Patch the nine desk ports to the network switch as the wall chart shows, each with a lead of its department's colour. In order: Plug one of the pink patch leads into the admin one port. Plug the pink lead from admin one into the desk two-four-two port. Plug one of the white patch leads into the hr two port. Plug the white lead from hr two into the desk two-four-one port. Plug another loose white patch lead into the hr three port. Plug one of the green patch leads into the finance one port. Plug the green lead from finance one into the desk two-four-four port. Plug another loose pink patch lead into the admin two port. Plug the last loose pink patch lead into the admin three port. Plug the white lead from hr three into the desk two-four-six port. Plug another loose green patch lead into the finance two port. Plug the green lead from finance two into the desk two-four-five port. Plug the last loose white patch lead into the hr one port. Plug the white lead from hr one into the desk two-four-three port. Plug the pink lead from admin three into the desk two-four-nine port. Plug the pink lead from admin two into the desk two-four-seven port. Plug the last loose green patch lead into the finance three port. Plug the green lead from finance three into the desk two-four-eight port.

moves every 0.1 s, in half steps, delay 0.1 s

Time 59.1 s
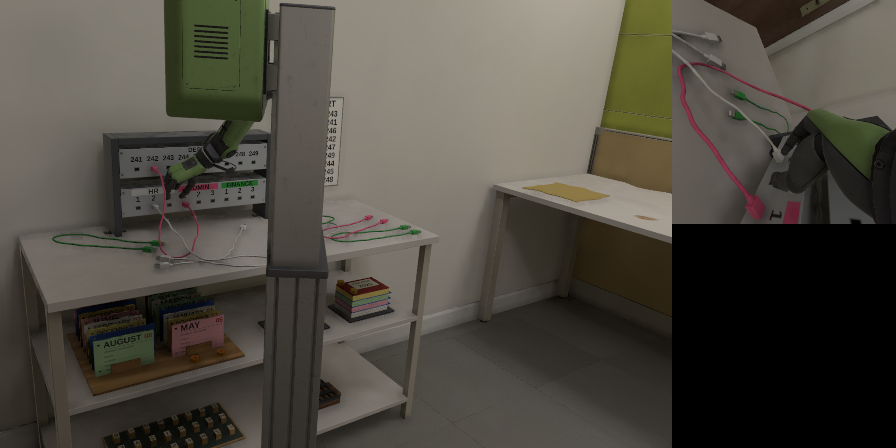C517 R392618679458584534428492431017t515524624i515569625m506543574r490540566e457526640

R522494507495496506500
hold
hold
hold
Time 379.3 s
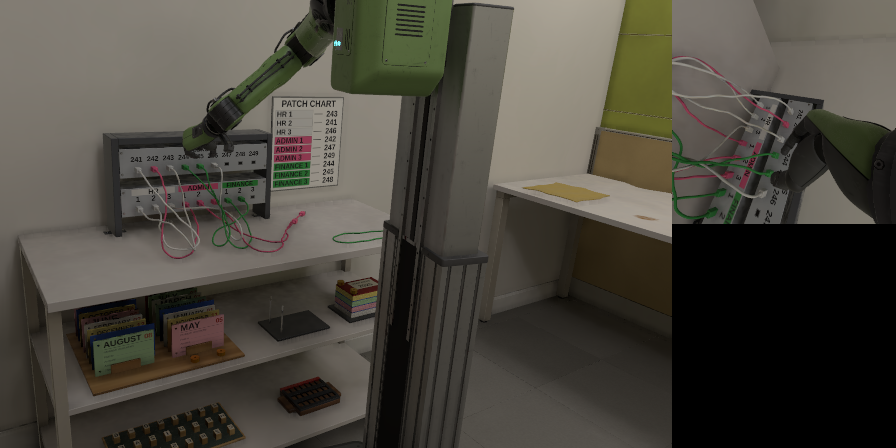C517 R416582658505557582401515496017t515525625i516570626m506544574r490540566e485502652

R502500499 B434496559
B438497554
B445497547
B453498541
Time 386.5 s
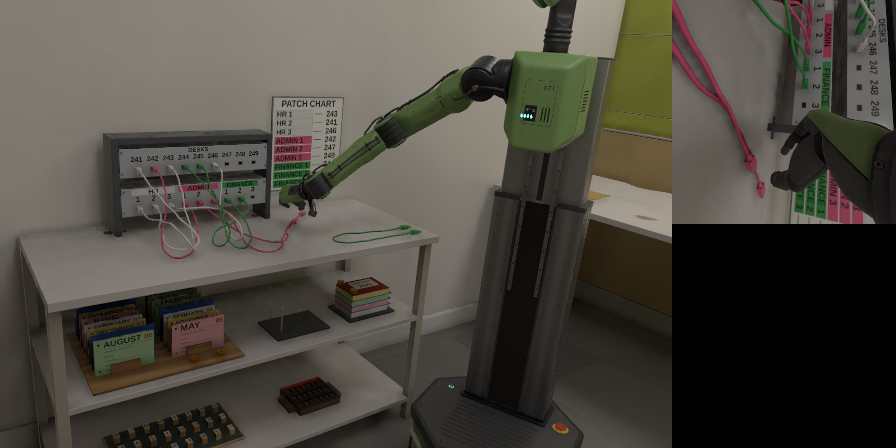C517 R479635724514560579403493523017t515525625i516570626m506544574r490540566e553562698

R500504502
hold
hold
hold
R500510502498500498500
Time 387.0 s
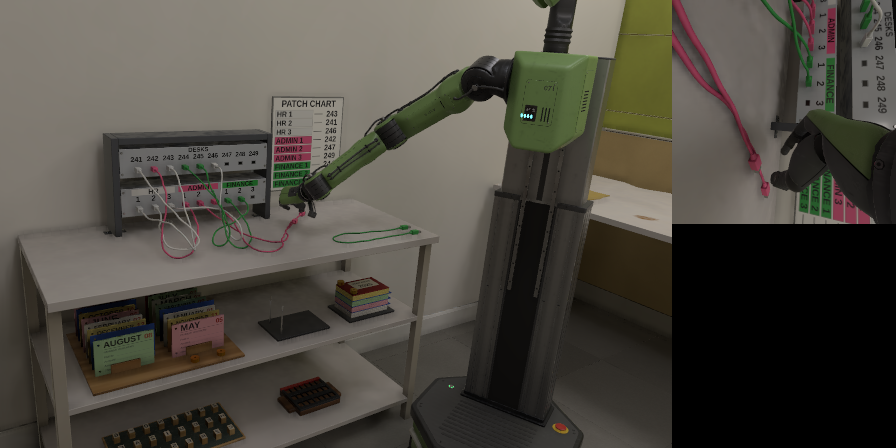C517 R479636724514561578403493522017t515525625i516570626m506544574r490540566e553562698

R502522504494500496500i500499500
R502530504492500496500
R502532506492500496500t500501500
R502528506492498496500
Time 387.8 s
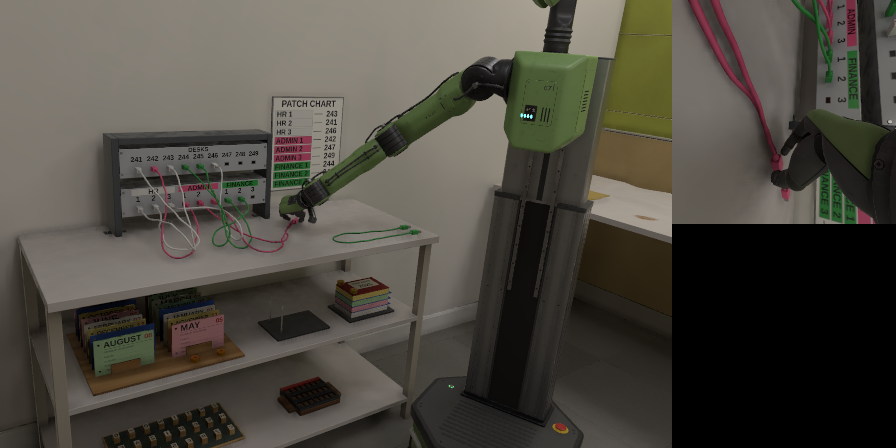C517 R480646726516566573403499522015t515526625i515568626m506544574r490540566e554567693

hold
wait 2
Rt499506500i500494500
hold
Rt500506500i501494500
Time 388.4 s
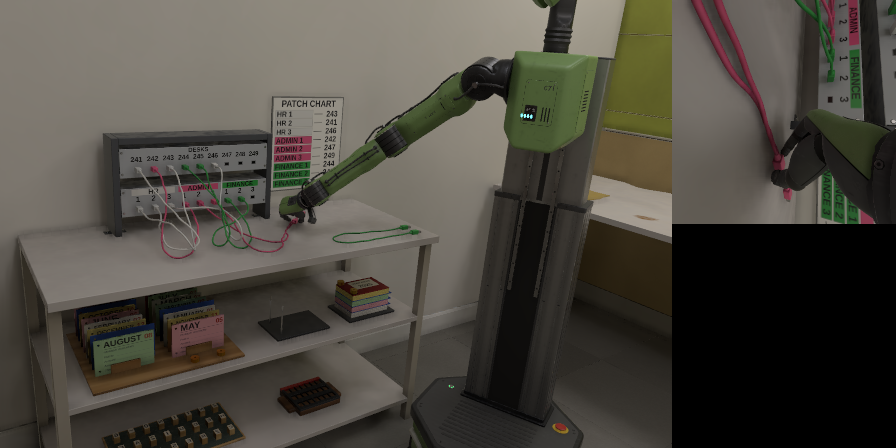C517 R480646726516567573403500522012t515528625i515566626m506544574r490540566e554567693

Rt500506500i501493500
Rt500501500i501493500
hold
Rt502517495i503483494m500500499r500500499
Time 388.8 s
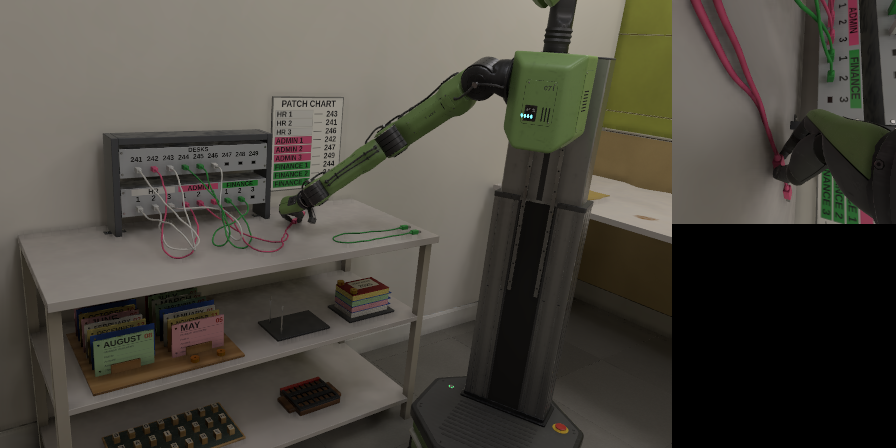C517 R480646726516567573403500522005t514532625i516560627m506544574r490540566e554567693

Rt504532488i506471487m500500497r500500497
Rt506541480i508463478
Rt506540480i508464479m500500497r500500497
Rm500500497r500500497
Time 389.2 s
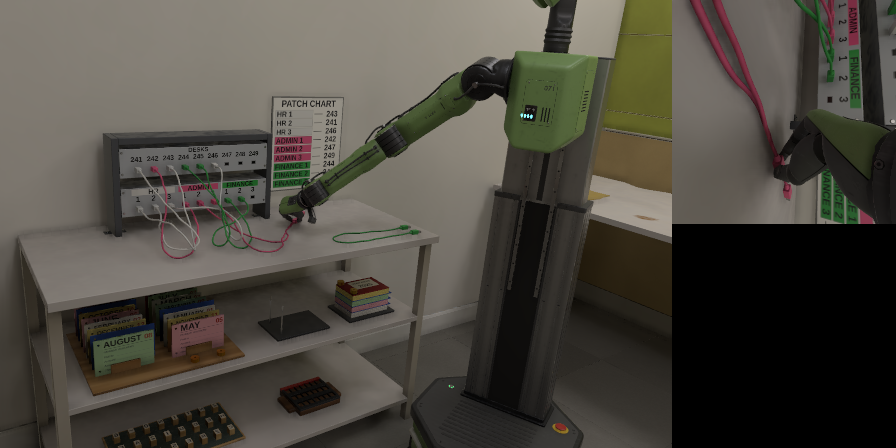C517 R480646726516566573403500522002t514534625i516558626m506544572r490540563e554567693

Ri508464479m500500497r500500497
R500492498502500502500m500500497r500500497
R498474496506500504500
R498460494510500504500i508463479m500500497r500501497
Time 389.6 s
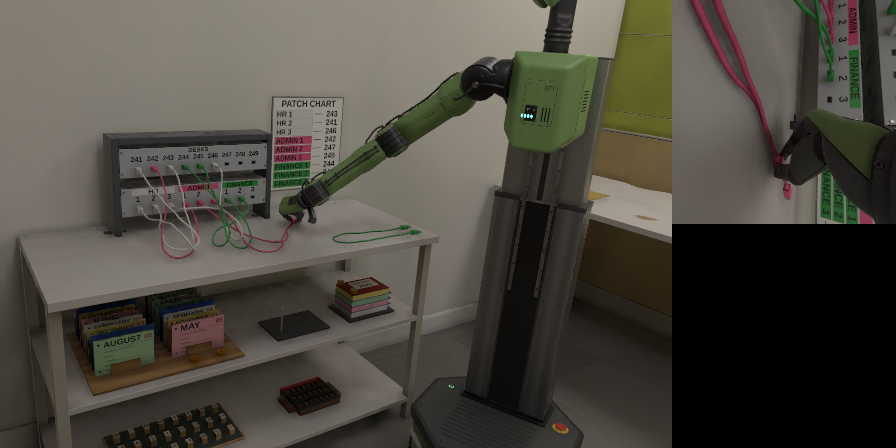C517 R480646726516566573403499522002t514534625i516558626m506544568r490540560e554567693

R500458492510500504500
R502470494508498504500m500500497
R500484498m500500497r500501499
hold
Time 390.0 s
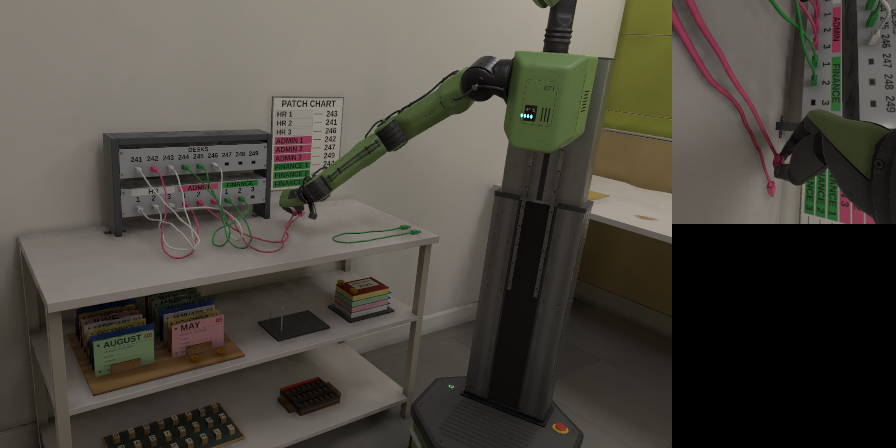C517 R479638725514562577402495521002t514534625i516558626m506544565r490541557e554563697

hold
Rm500501499r499501499
R502492498e500492498
R502478498e500478498
R500462500e500464500
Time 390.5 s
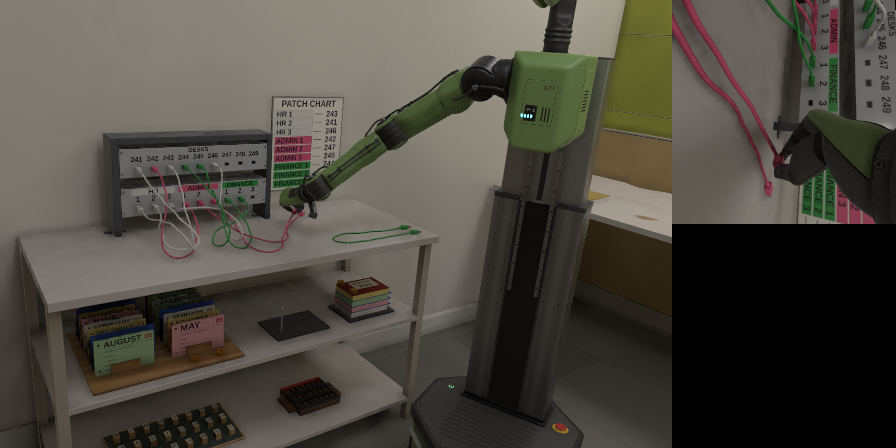C517 R479637725513562578402494521002t514534625i516558626m506545563r489543556e554562698

R502448500e500454502
R502442500e500448504
R502446500e500450502
R500450500e500454500
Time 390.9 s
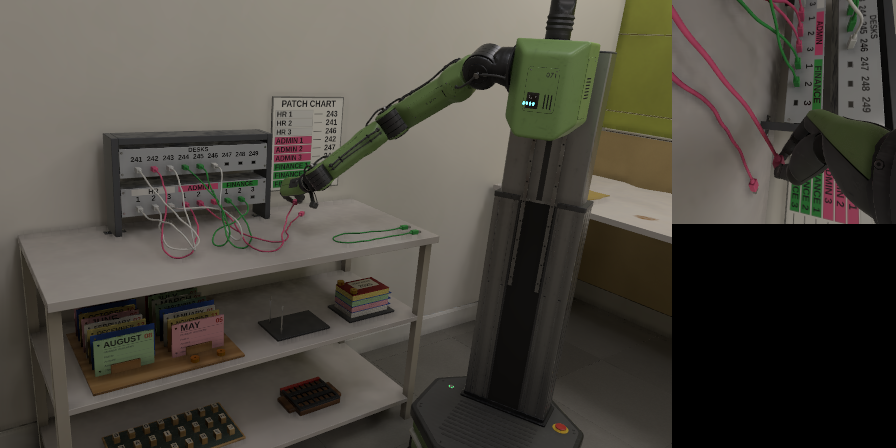C517 R479627724513561578402494521003t514534625i516558626m506545563r489543556e553553698

R500450500e500454500
R500452500e500454500
R502452500e500454500
R502458500e500458498
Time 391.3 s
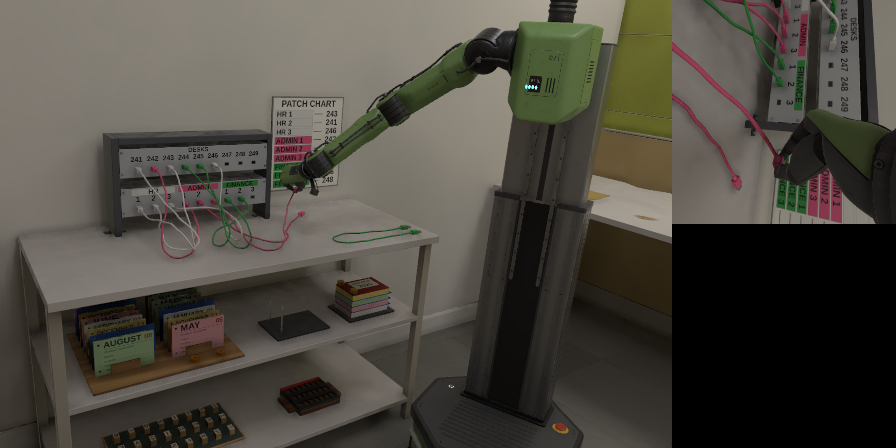C517 R479617724513561578402494521003t514534625i516558626m506545563r489543556e553543698

R502470500e502468494
hold
hold
hold
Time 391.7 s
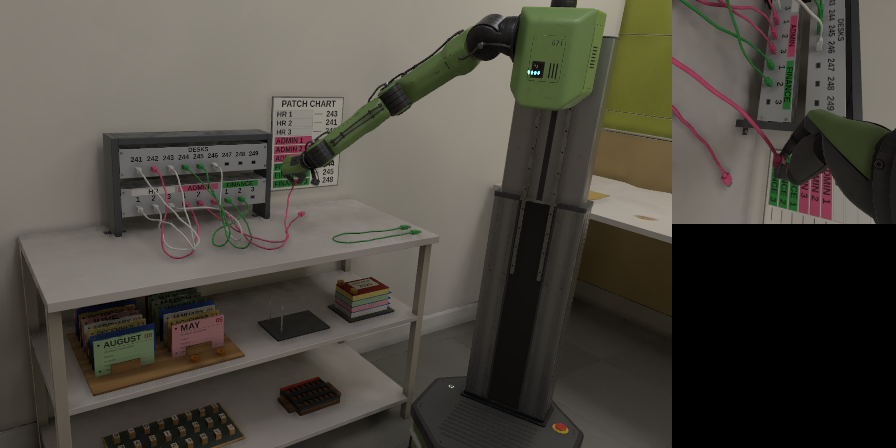C517 R480611724513562578402494521003t514534625i516558626m506545563r489543556e554536698

hold
hold
R492488494500490502500
R482478488500480502500
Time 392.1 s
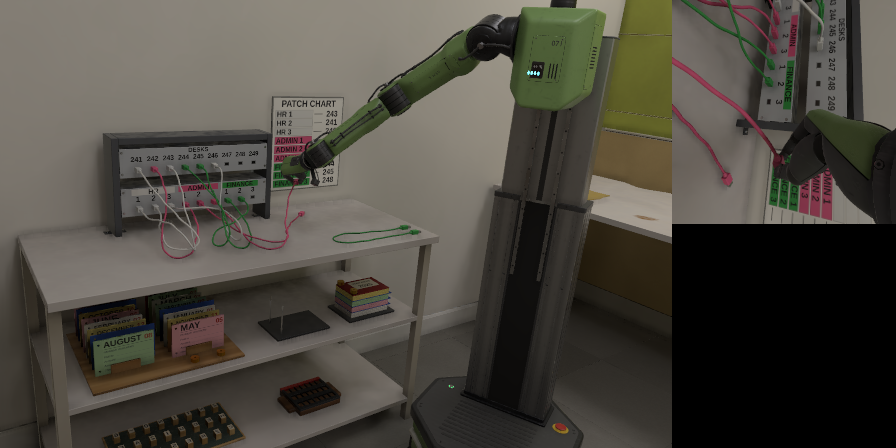C517 R479611724513562578402494521003t514534625i516558626m506545563r489543556e554536698

R474472482500470500500
R470470476498462498500
R464466470498456496500
R458464469500452494500
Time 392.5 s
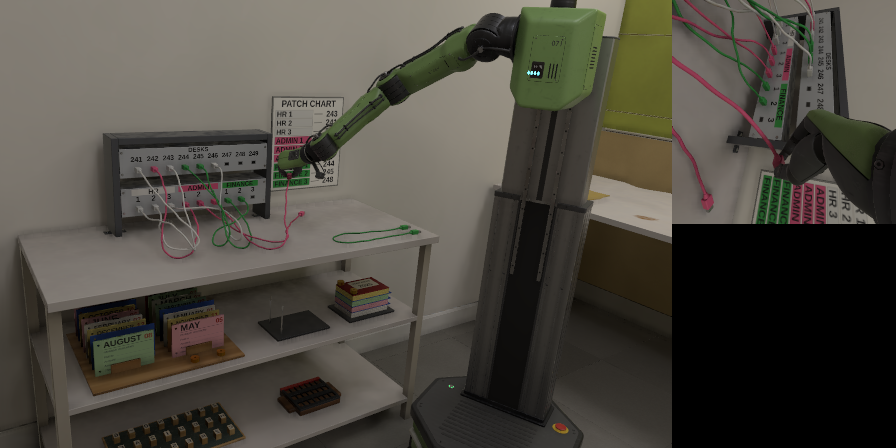C517 R473605720494562578400494497003t514534625i516558626m506545563r489543556e552528703

R446462469498452492500
R438464471496454490500
R434468481492460492500
R438474491488470494500
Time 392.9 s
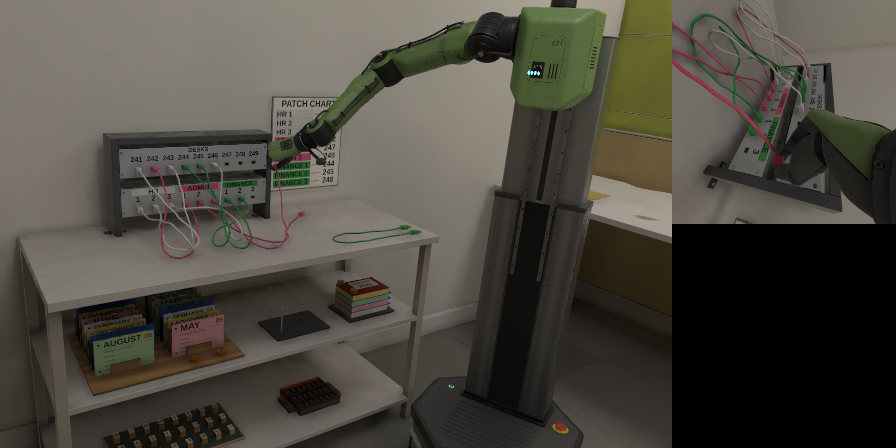C517 R460598714472564571407500464003t514534625i516558626m506545563r489543556e547515705

R448486505488480498500
R460496517490488500500
R476504520494492500500
R486506514496494500500
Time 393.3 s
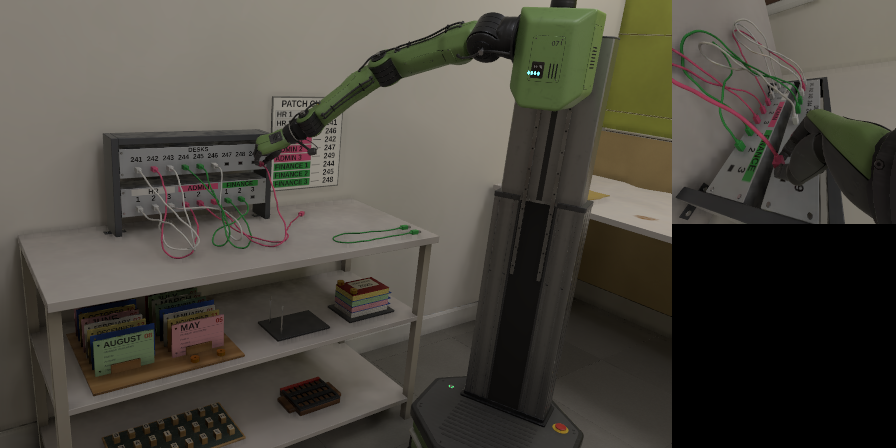C517 R450596716464570562412498452003t514534625i516558626m506545563r489543556e545515704

R492504506
hold
hold
hold
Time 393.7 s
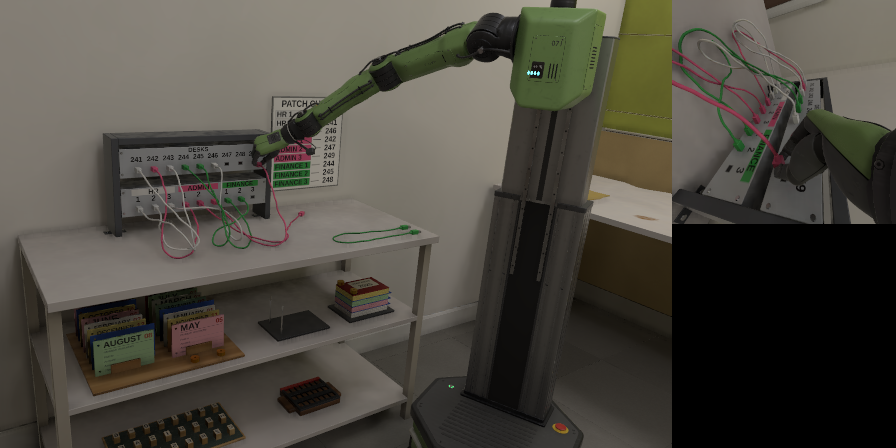C517 R449597717463571560414497450003t514534625i516558626m506545563r489543556e546518703

hold
R496498508494500502500
R492496514490500502500
R492498514492500502500
R494500510496498502500
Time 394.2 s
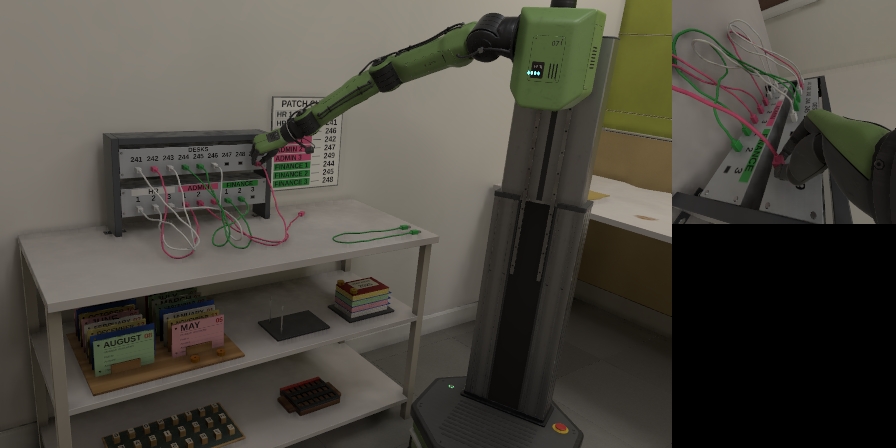C517 R448596719462573557413495450003t514534625i516558626m506545563r489543556e546519702

R496500508
R496498508
R496500510500498502500
R496502514
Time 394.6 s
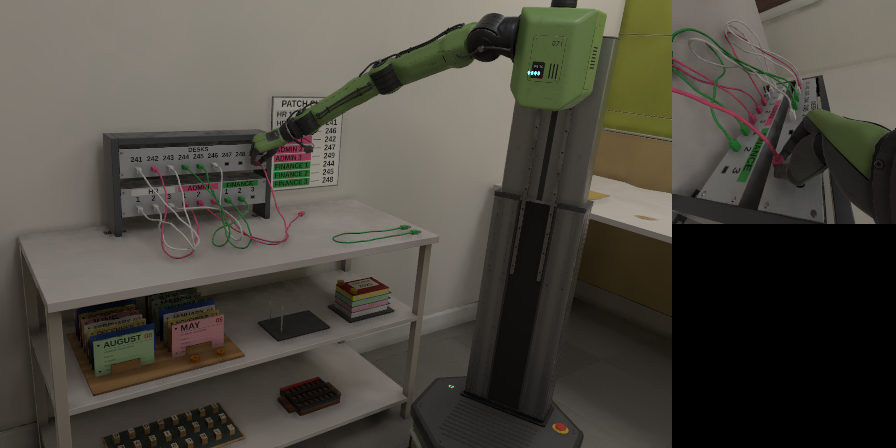C517 R447596720461573556414493449003t515534625i516558626m506545563r489543556e546521701

hold
R496502514
hold
hold
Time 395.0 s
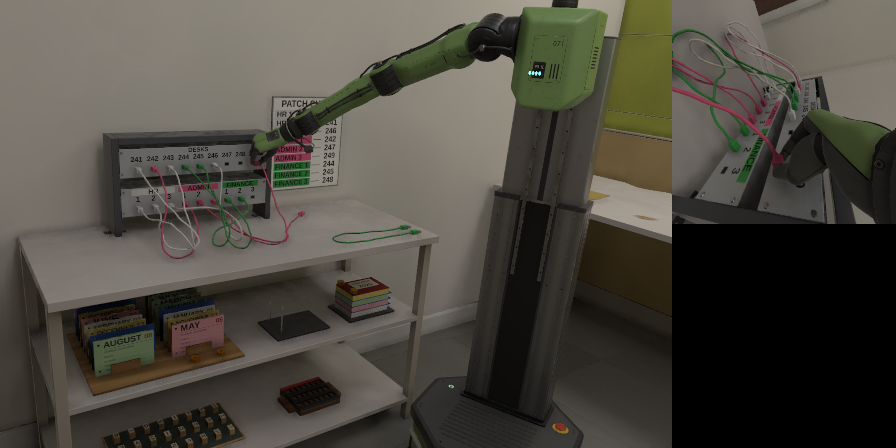C517 R447596720460573555415493448003t516534625i516558626m506545563r489543556e546522700

hold
R500500508502502500500
R502500504t503539480
R502498504502502500500
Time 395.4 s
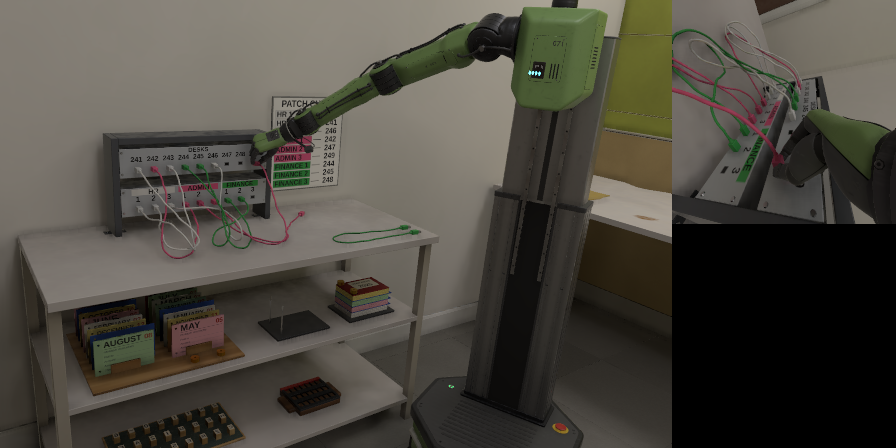C517 R447596720461573556414493449003t515534625i516558626m506545563r489543556e546521701

R502496506502502500500
R502498506
R502502506
R500506506
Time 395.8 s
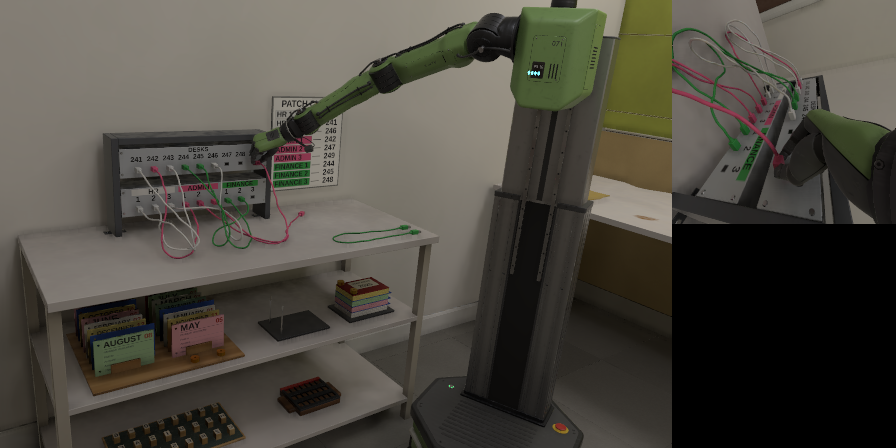C517 R447596720461573556414494449003t513534625i516558626m506545563r489543556e546520702

R498506504
R498504504500500502500
R496500502
R494498502
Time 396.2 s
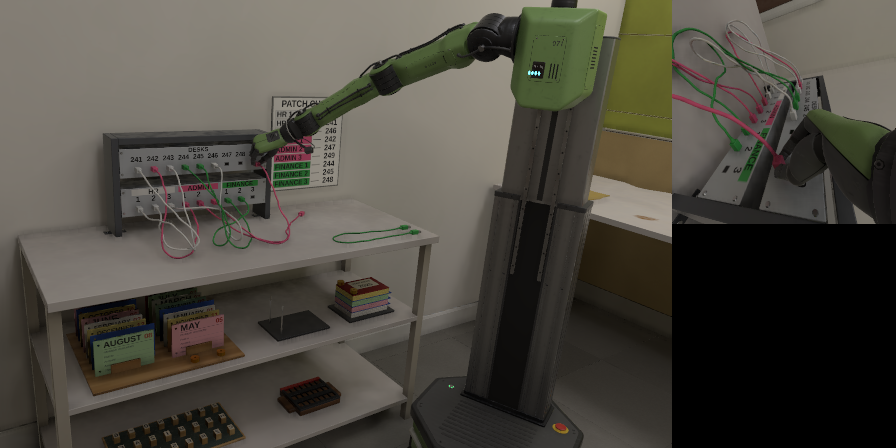C517 R447597720461573556414493449003t513534625i516558626m506545563r489543556e546521701

R494496502
R498494504
R498494504
R500496504502500500500
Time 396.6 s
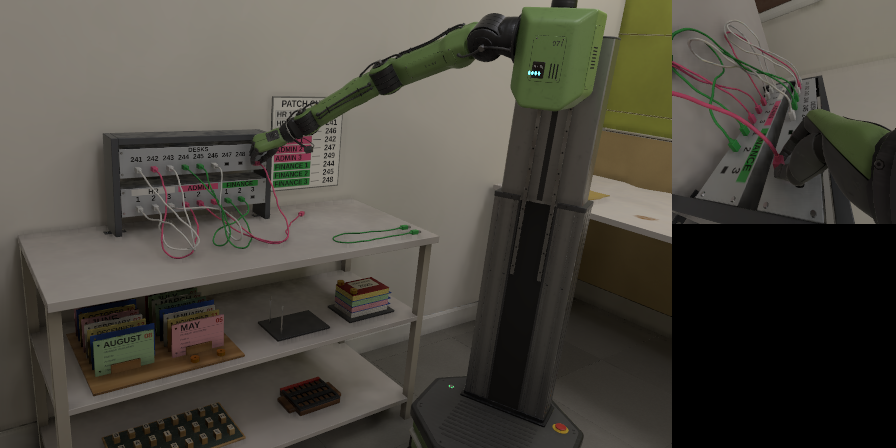C517 R447596720461573556414493449003t514534625i516558626m506545563r489543556e546521701

R502498506502502500500
R500500506500500500500
R498502506
R498502510
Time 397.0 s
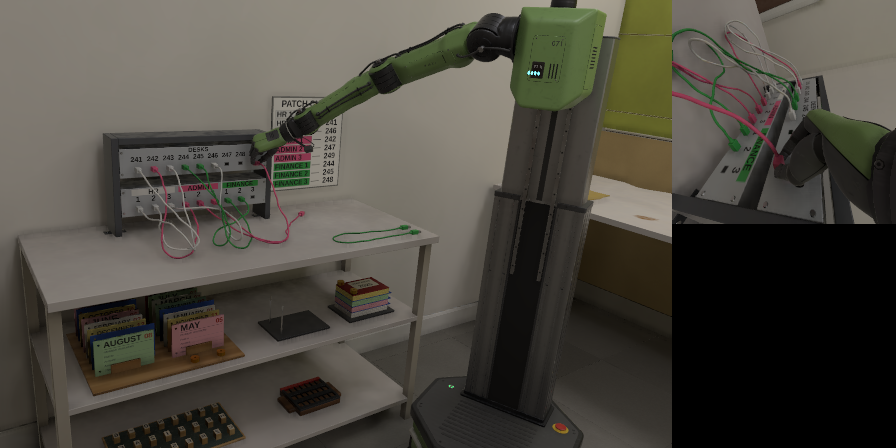C517 R447596720461573556414493449003t513534625i516558626m506545563r489543556e546520701

R496502512502500502500
R496502512
hold
R498502514
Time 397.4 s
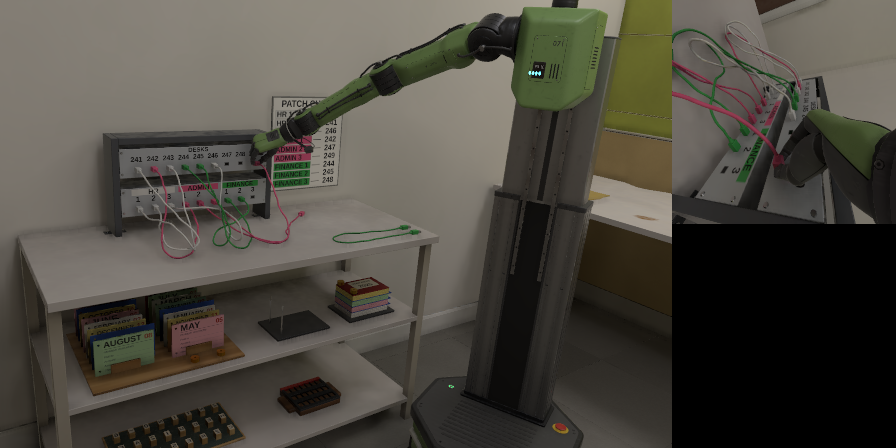C517 R447596720460573556415493448003t514534625i516558626m506545563r489543556e546522701

hold
hold
R498502506
R498504502
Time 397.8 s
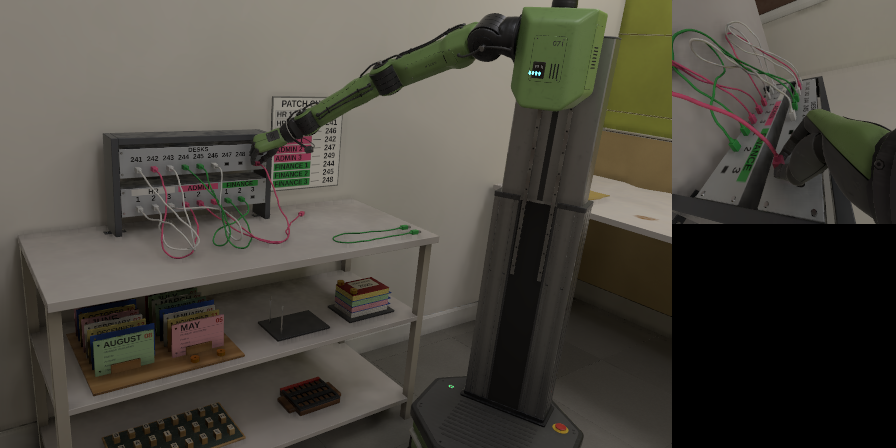C517 R447596720461573556415493448003t514534625i516558626m506545563r489543556e546522701

R496504502
R496502506
R496502510
R496502512500498500500
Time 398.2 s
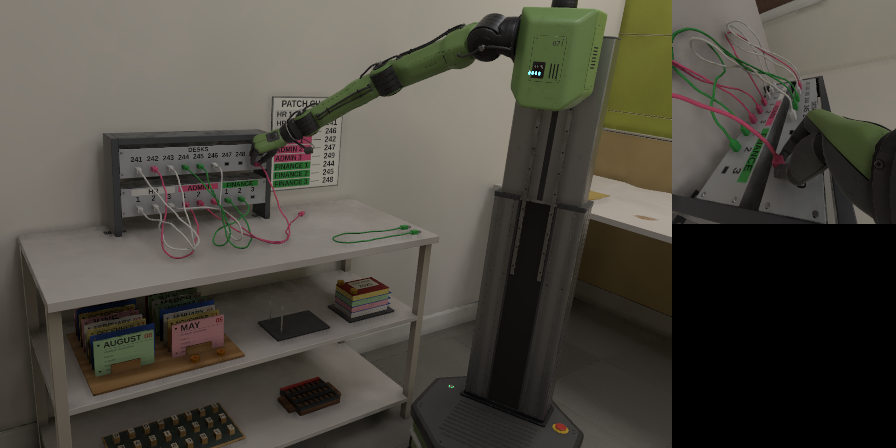C517 R447597720460573556415493449003t514534625i516558626m506545563r489543556e546522700

hold
R494502512
hold
hold
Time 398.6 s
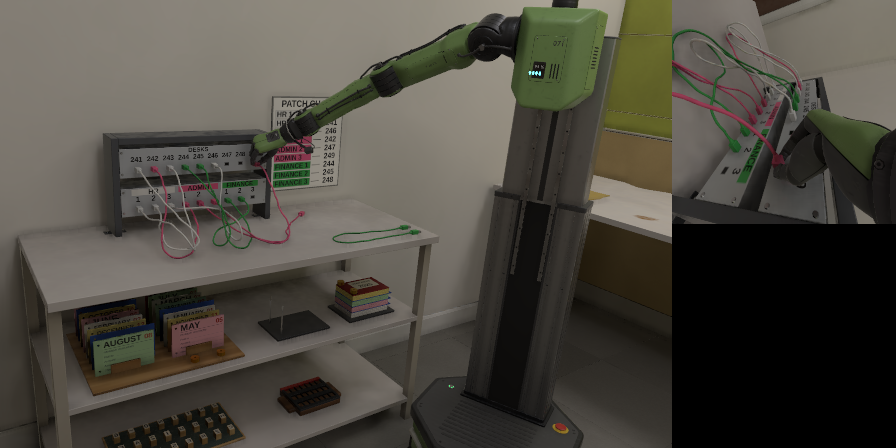C517 R446597720460573555415492448003t515534625i516558626m506545563r489543556e546523700

R500500504
R504498498500502498500
R508498490498502496500
R510496486498502498500
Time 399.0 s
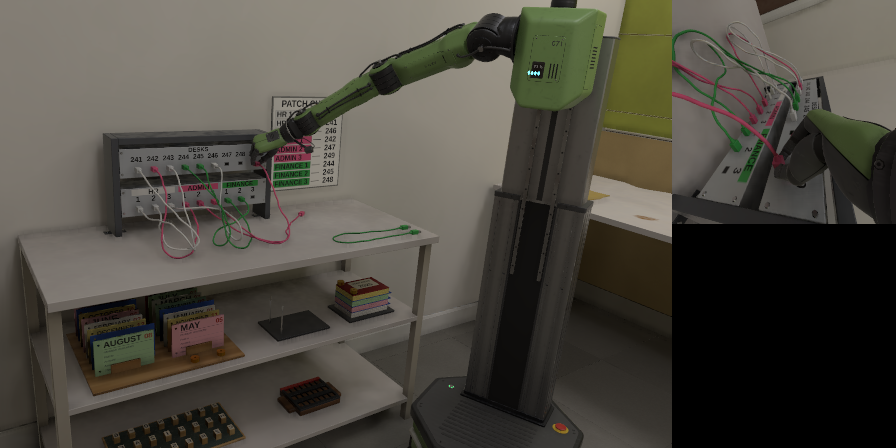C517 R447597720461574555414494449003t513534625i516558626m506545563r489543556e546521701

R510494488500502498500
hold
hold
R500502500t511539481
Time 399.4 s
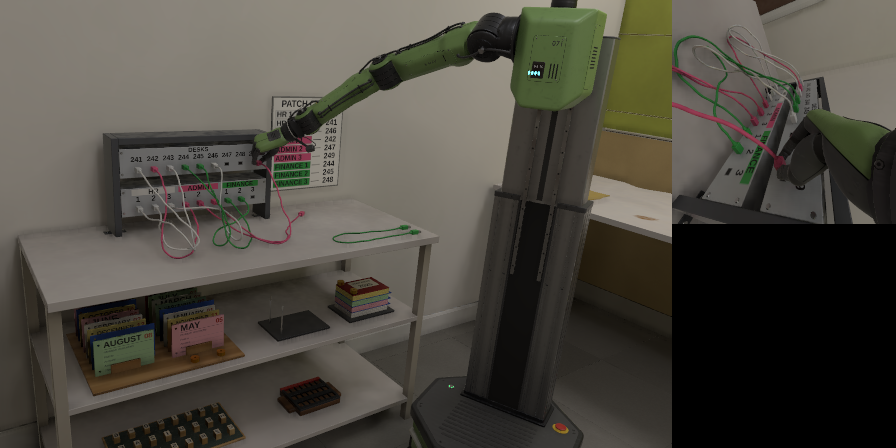C517 R448596718463574556414494450002t509535624i516558626m506545563r489543556e545517703

hold
hold
hold
Rt513539481
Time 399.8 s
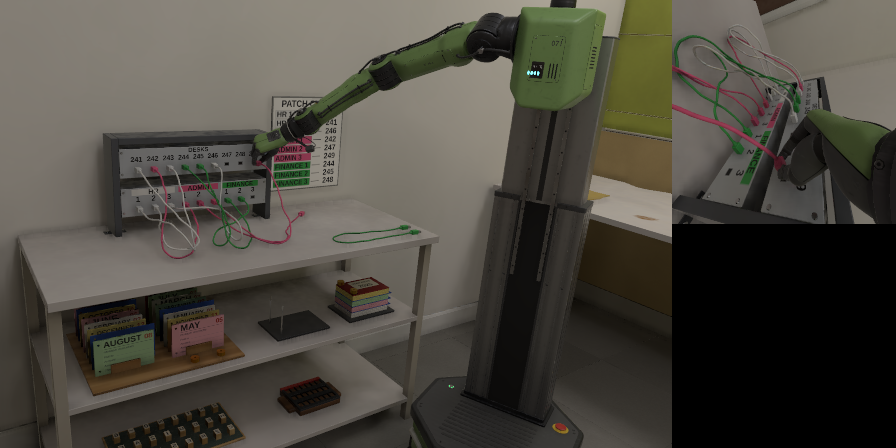C517 R448596718463574556414494449002t508535624i516558626m506545563r489543556e545517703

R504496494
R512492484500502498500t514539481
R520488466500504496500
R525486446498506496500
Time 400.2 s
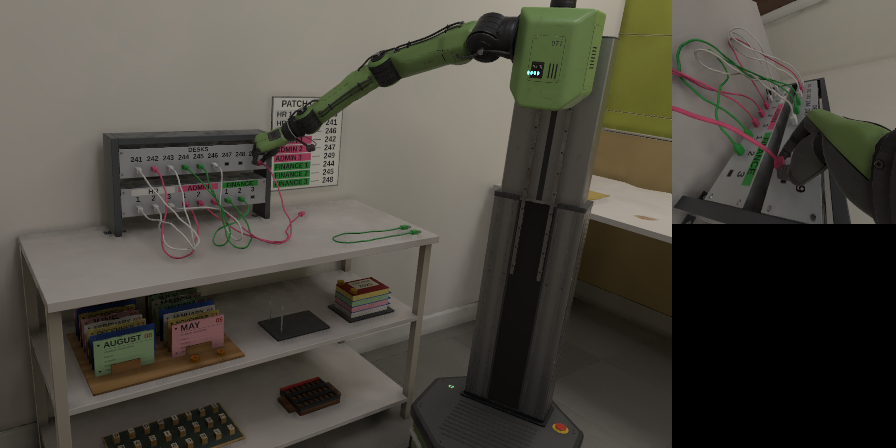C517 R450595715464575556413496450002t509535624i516558626m506545563r489543556e545515703

R525486420492508500500
R521484396482510504500
R515482390474510506500
R511484402472510506500
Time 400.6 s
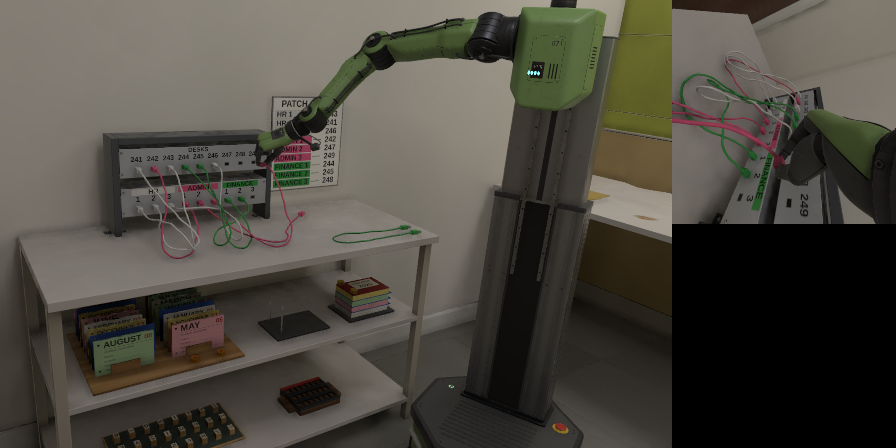C517 R454592697466579551411490456002t512534625i516558626m506545563r489543556e539502701

R507486422474508506500
R505488440478506504500
R503490460484504502500t510540480i507464480
Re492490490
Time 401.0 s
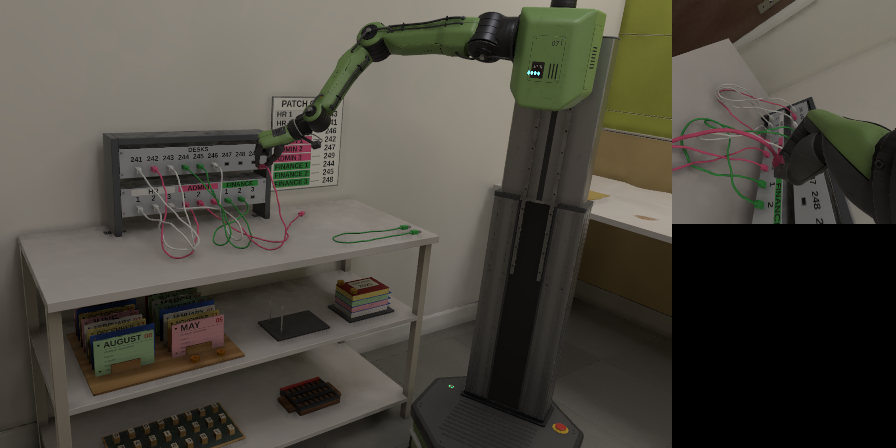C517 R455590681466585539409480464003t514534625i516558626m506545563r489543556e534497695

R500498496
hold
hold
Rt503539480i508464480
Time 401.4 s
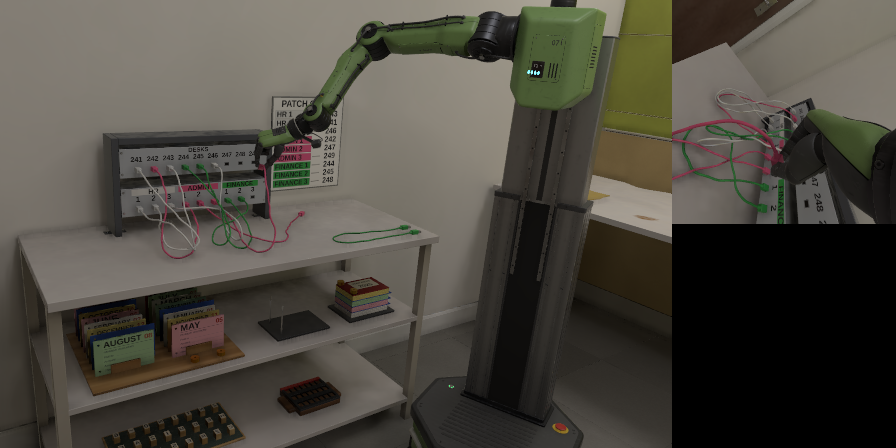C517 R455590680466586538409479465003t519534625i516558626m506545563r489543556e534496695

hold
hold
Rt501539480
R500500506502500500500
R496502522510496498500t500539480
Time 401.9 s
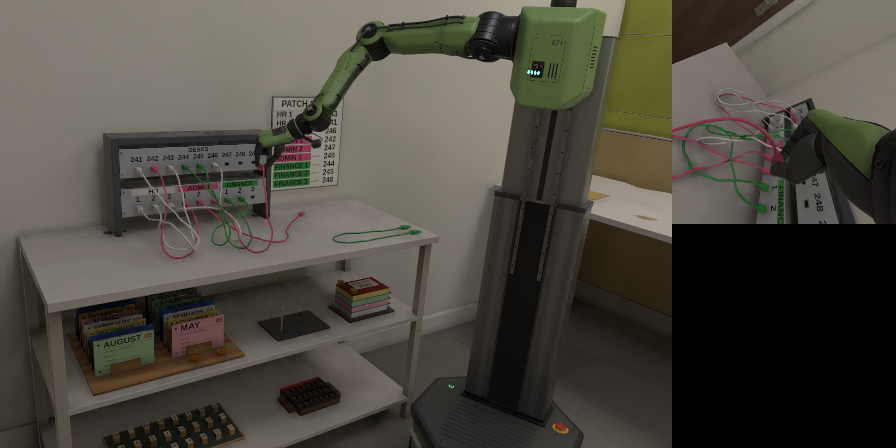C517 R455590680466586538409479465002t520534625i516558626m506545563r489543556e534496695

R493504540518492496500
R489504556524488496500
R489506570530486496500
R491504580534486494500t500539480i508463479
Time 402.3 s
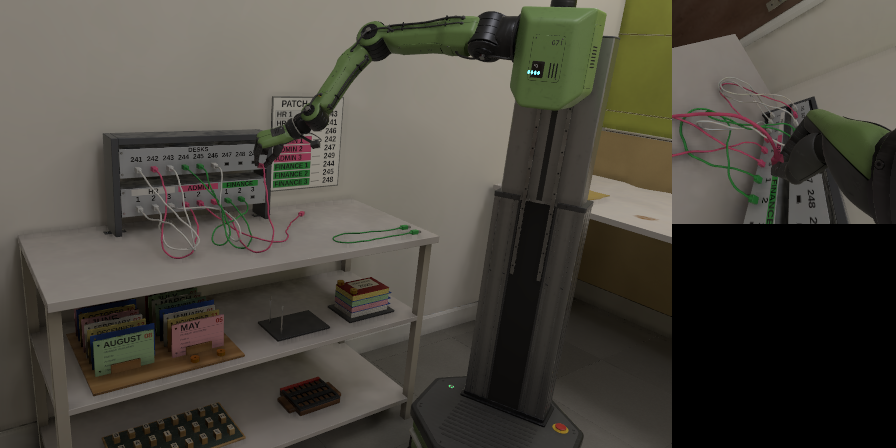C517 R454590688466582546410486458002t519534625i516558626m506545563r489543556e535497696

R493502582534484492500
R495500574530486492500
R497500562526488494500
R499500548520490496500
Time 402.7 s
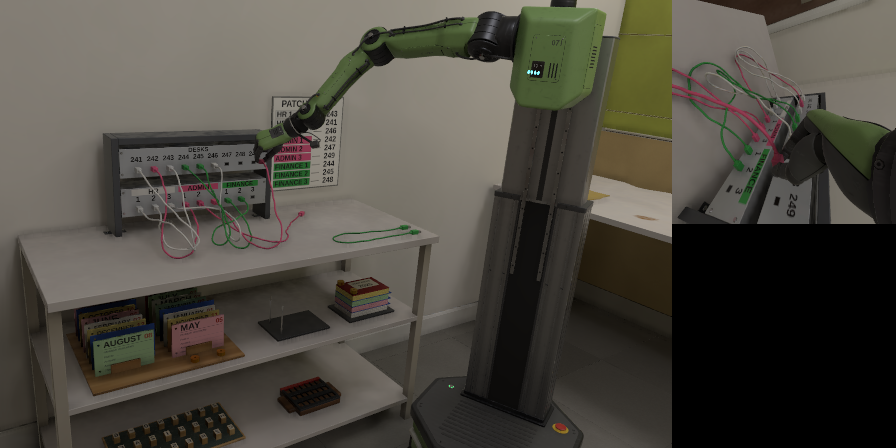C517 R452591705464572560415502447002t517534625i516558626m506545563r489543556e537500699

R500500534514494496500t502538481
hold
R500498504
hold
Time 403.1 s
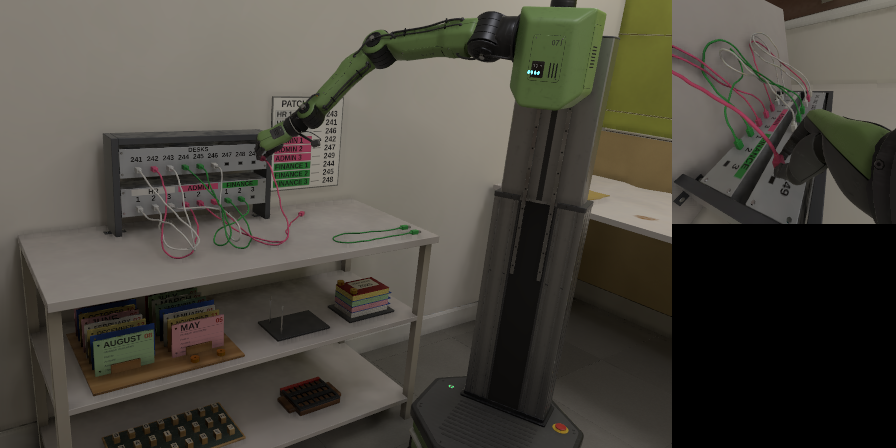C517 R452590713463566565418510443002t514535625i516558626m506545563r489543556e539501701

hold
hold
R500504498t511537482e498504498
R500514498e498514498
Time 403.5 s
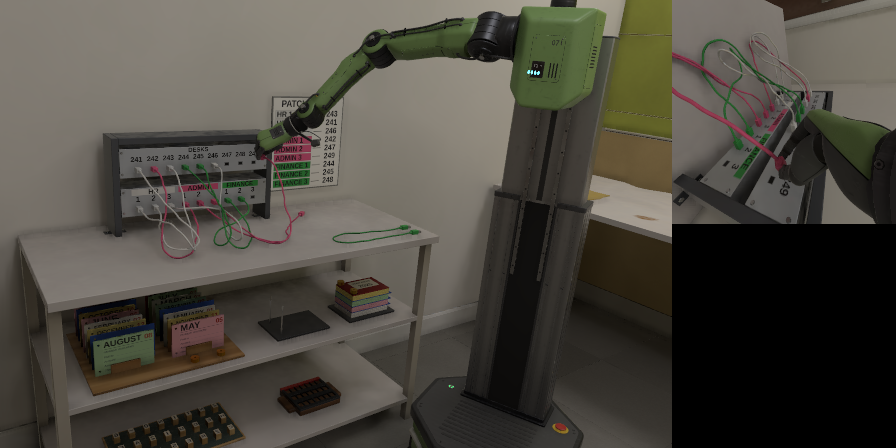C517 R452590713463566565418510443000t506536624i516558626m506545563r489543556e539501701

R500524500t516536483e500524500
R500524500e500524500
Rt517537482
hold
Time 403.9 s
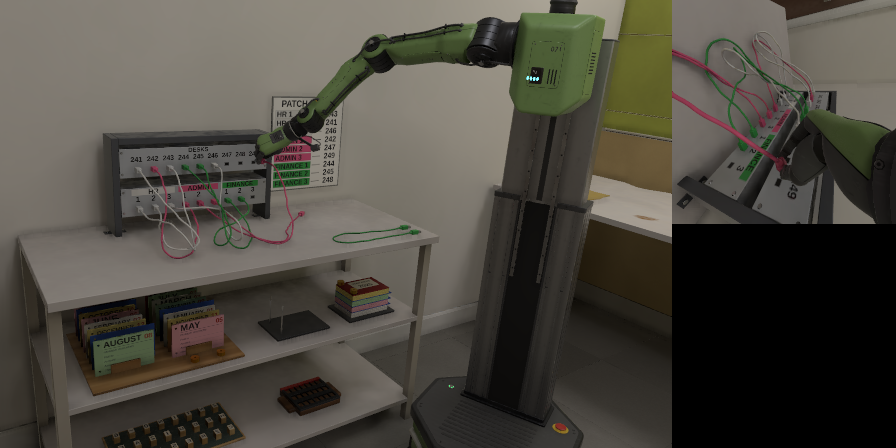C517 R452594713463566565418510443000t505536623i517558626m506545563r489543556e539505701

Rt518537482
hold
hold
hold
